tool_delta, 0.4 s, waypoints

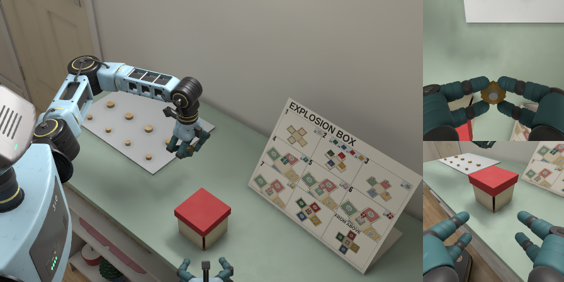R -15 1026 649, -4 42 90, 100 0 4, 68, tips 19 -42 127, 19 42 127, -19 42 127, -19 -42 127. L -65 999 1021, 0 100 2, 67 -1 75, 9, tips 19 12 108, 19 -13 108, -19 -13 108, -19 13 108. Base. Camera 1121, 0 68 73, 100 0 0

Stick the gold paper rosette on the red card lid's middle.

R500500500500500500499t500500500i500500499m500500500r500500500 L388419498501499501497t500499499i500502498m500502498r500497498 B500500500
